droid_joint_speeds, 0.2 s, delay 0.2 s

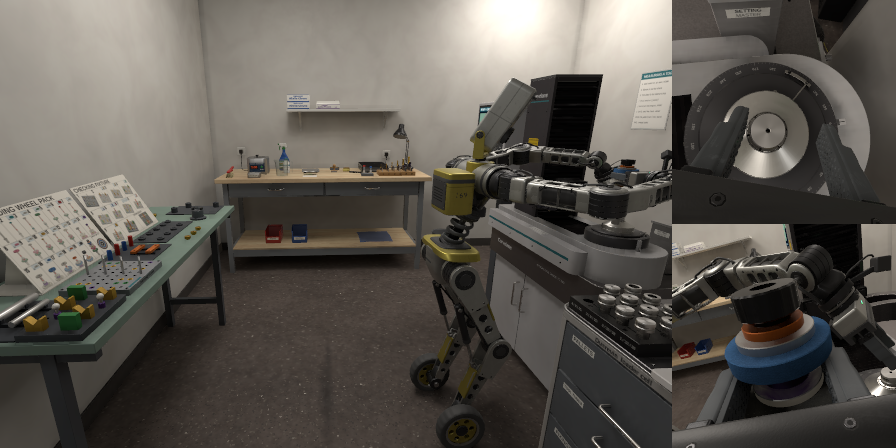R joints 91 74 -85 91 -2 67 -83, 452 -233 312, 11 99 0, 99 -11 0, 51. L joints 105 -1 -104 54 -89 57 34, 637 -71 172, 52 -25 -82, -42 -91 0, 58. Torso joints 406. Base. Camera -702 -1380 501, 11 96 -27, 99 -12 0

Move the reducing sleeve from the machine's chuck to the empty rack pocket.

[0.00, 0.00, 0.00, 0.00, 0.00, 0.00, 0.00, 0.63, -0.19, 0.03, -0.10, 0.02, -0.13, -0.20, 0.06, 0.47, 0.000, 0.000, 0.000, 0.00]
